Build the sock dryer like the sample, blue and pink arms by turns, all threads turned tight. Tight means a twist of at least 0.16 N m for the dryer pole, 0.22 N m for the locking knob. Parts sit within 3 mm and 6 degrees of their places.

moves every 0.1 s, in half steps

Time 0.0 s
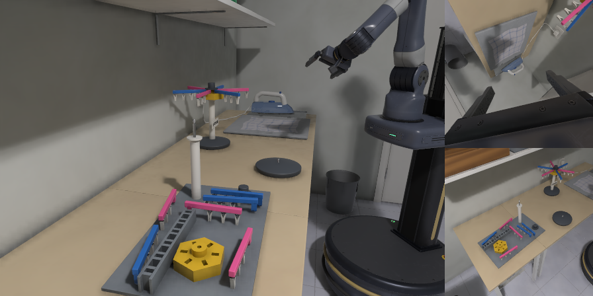C518 R599521573471547583409460491110e671437556

R500500502
B502502500
B506505500
B512511500
B518517500
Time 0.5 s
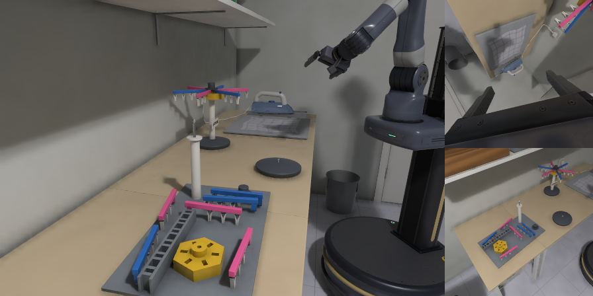C518 R596521570471547583409460491110e669437553

B524522500
B529527501
B535532501
B538535500
B542538500
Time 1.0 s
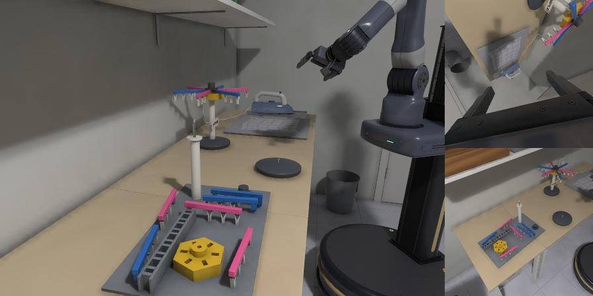C518 R583521549471547583409460491110e657437534

B546542501
B548544501
B550546501
B552548500
B551547500
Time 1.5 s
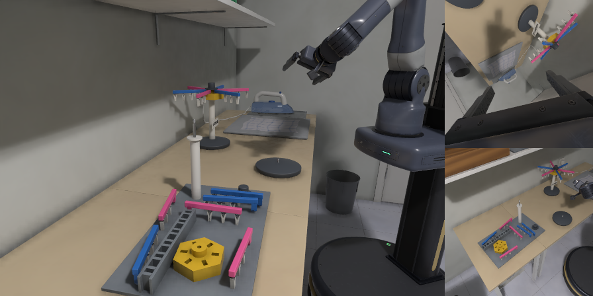C518 R563521517471547583409460491110e638437503

B552547501
B550546501
B549545501
B546543500
B544540500
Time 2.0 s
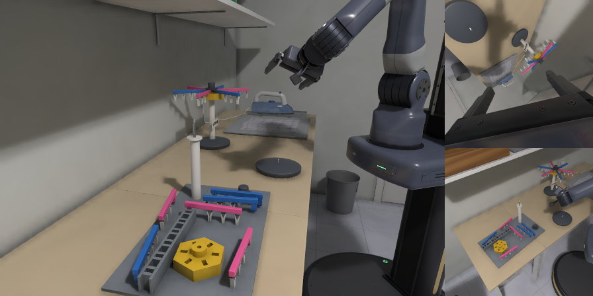C518 R545521489470547583409460491110e618437472

B540536501
B535532501
B530528500
B525523500
B520518500
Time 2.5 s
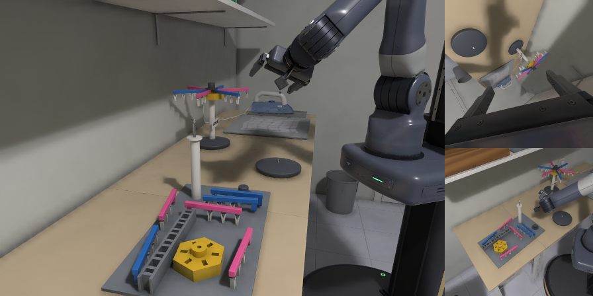C518 R531521466470547583409460490110e605437450

B514513500
B508508500
hold
hold
hold
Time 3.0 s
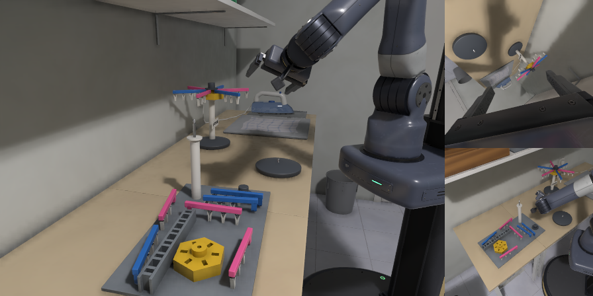C518 R529521463470547583409460490110e602437446

hold
hold
R488506500486502506460
R474512499472502511460
R460520497458506515461
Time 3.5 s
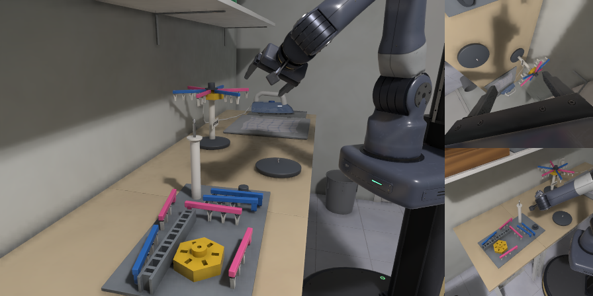C518 R525523462469557576411454498091e603437447

R450526494445510520500
R438530490435514522500
R428532488429520522500
R418534488427528520500
R414534489428532516500
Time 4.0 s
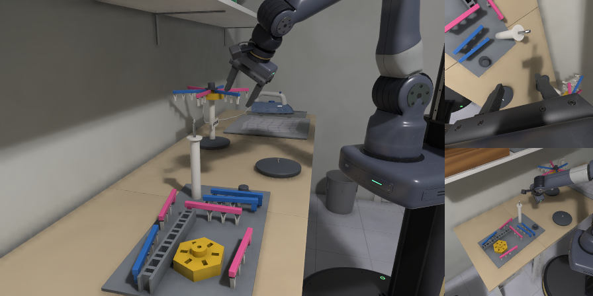C518 R506532460465586536427451547066e600437451

R408534487430538512500
R406534489434544506500
R412532491446544500500
R422528494460540495500
R442520496474530493500
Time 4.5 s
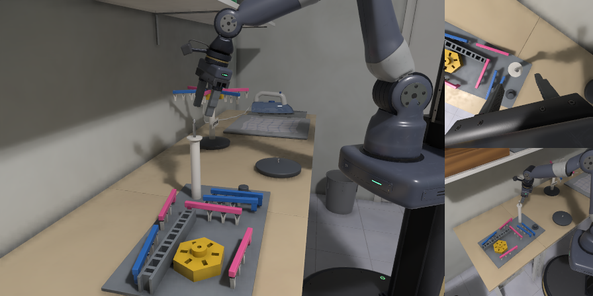C518 R482540458471596503455483588066e578445455

R464514497484520494500
R484506498492510498500
R496502500498504500500
R502498500
hold
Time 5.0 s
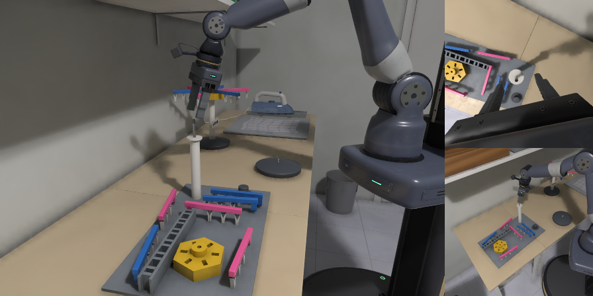C518 R479541458472596501461488591066e572448456

hold
hold
hold
R504498502
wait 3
R500516498500500488492
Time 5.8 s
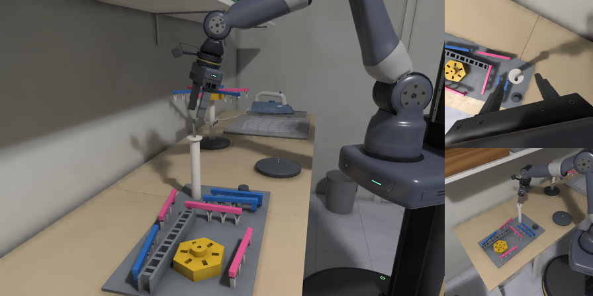C518 R479541458472596501461488591066e572448456

R498538496499500476500
R494560494499500466500
R496566494501500464500
R498562496501500474500
R500552498500500488500
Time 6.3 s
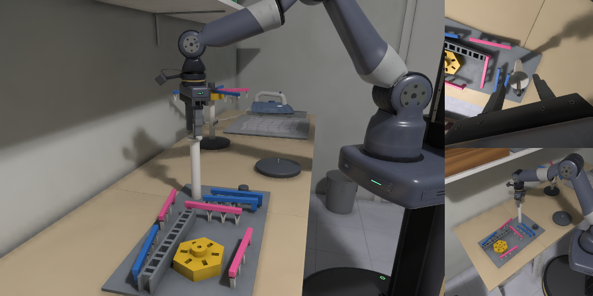C518 R478556456499600500459499591058e555460456

R502540502
R502530502
R502516500
hold
hold
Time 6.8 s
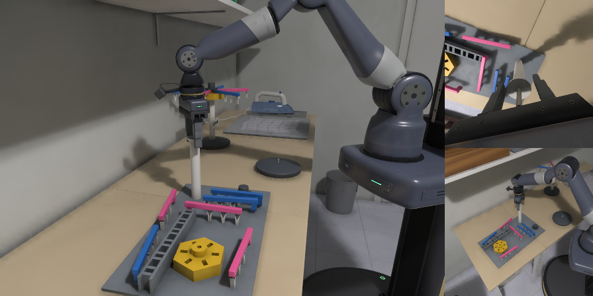C518 R478563456500600500459500591058e552464456

hold
R502498502500500500460
R502498502500500500460
R502498502500500500460
R502498500500500500460
R502498500500500500490
R502498500500500500490
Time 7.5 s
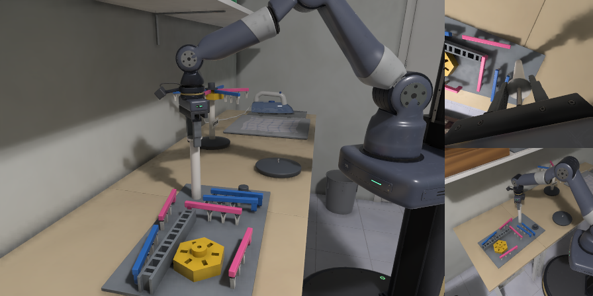C518 R478563456500600500459500591043e552464456

R502488500500500500490
R502470500
R508448508500494502500
R523428519500486506500
R543428539502470510500
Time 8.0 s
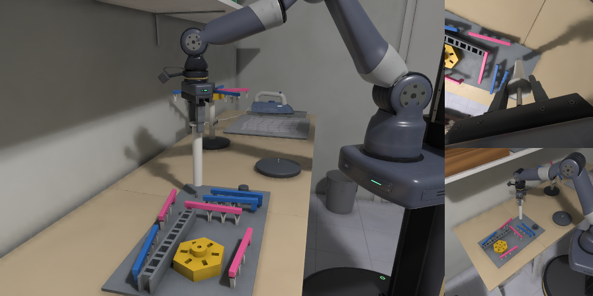C518 R481551459497600501452498588043e558458457

R566450558506454514500
R580472572510444516500
R588486577513438518500
R588496577514438514500
R588500575514438508500
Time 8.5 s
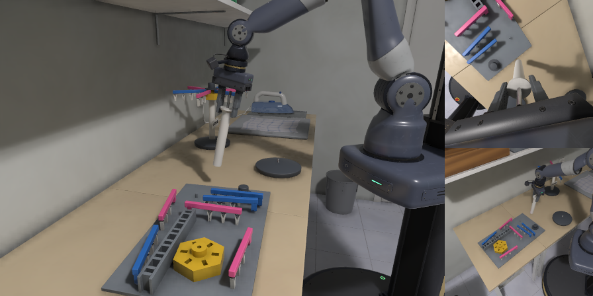C518 R503546478481598505415481550043e582443462

R588500575514438502500
R592500577514438498500
R594500575512438494500
R594500573510438488500
R592502573505438482500
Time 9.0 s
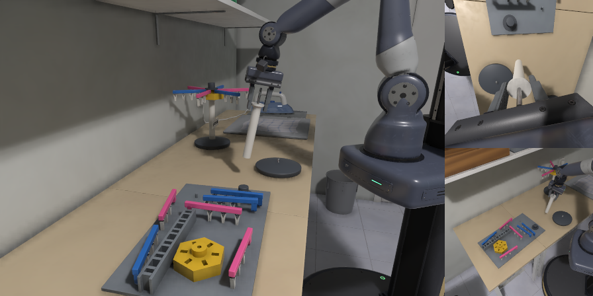C518 R528546499483598505402484493043e598438465

R592502573503438478500
R590506569501440478500
R582508562499446480500
R561512548498460484500
R539518531498474490500
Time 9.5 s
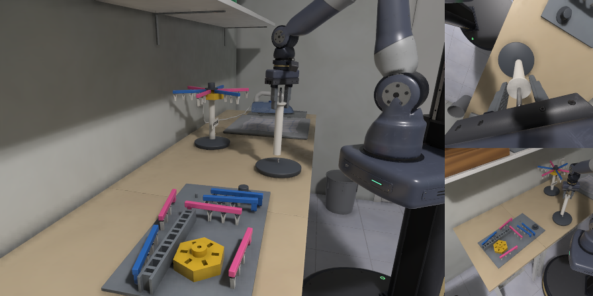C518 R548548514498600500413498451043e601438470

R518516515500486496500
hold
hold
hold
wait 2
R498500500
